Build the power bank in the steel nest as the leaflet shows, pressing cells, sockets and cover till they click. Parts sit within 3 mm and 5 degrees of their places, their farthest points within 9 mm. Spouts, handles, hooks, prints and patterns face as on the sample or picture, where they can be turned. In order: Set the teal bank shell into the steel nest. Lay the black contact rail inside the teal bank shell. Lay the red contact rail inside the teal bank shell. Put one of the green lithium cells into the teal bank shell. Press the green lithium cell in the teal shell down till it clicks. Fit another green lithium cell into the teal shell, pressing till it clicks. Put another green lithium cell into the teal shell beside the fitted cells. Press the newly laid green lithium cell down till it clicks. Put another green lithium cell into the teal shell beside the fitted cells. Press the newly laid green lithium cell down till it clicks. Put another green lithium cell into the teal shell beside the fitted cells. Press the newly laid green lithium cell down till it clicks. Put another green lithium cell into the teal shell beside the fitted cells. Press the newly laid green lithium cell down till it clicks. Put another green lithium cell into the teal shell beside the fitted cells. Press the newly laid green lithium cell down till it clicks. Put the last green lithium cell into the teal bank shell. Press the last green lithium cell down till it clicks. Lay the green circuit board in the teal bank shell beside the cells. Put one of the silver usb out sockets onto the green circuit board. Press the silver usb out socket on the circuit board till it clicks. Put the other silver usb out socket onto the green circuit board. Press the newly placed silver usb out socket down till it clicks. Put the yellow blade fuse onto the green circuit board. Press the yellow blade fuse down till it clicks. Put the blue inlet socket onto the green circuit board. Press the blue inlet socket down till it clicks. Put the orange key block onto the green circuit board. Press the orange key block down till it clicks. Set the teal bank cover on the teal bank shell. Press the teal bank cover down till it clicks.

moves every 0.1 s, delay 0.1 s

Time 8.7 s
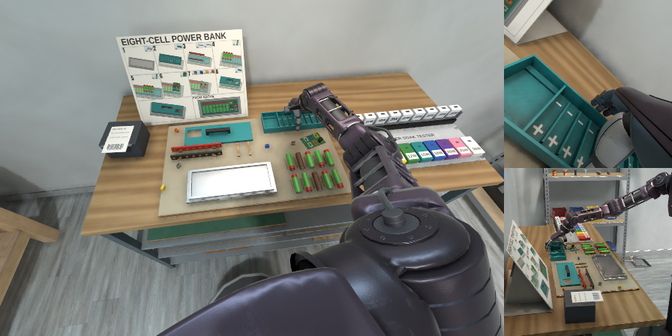C557 R540647400500600500487500599080t512483599i518595601m503594603r490594600l477586586e562592313

Rt500502502i500494503m500495502r500495502l499495502
Rt500503502i500495502m500495501r500495501l499495502
Rt500505503i500495502r500495500l499495502
Rt500506503i500501500m500495500r500495500l500495501
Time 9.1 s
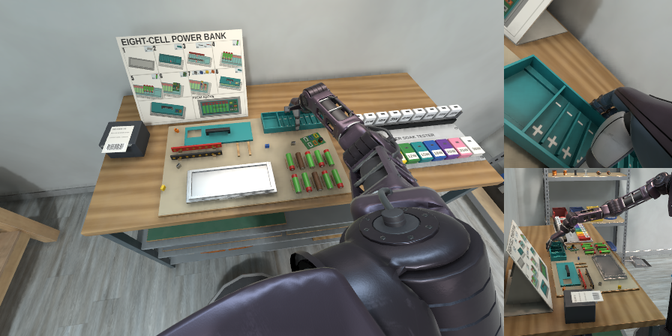C557 R540647400500600500487500599080t512485601i517589604m503587605r490588602l477577591e562592313

Rt500506502m500495500r500495500l500495500
Rt501501501m500495500r499500500l500497500
Rt501509503i500496501m500499500r500499500l499511496
Rt500522505i500490503m500496501r500497501
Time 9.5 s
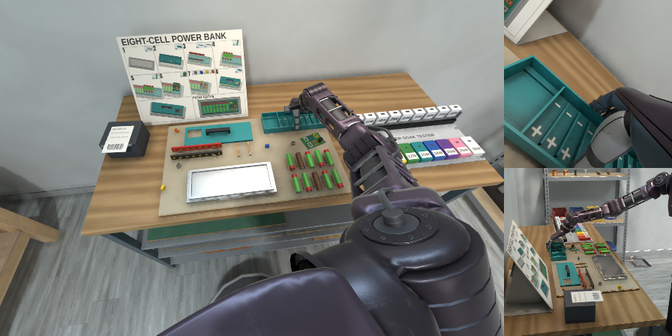C557 R540647400500600500487500599080t513486602i517589604m503585605r489585602l478569593e562592313

Rt500533505i500485504m500493501r501495501
Rt501535504i500484503m500491500
Rm500490500
hold
Rr500495501
Rt500533503
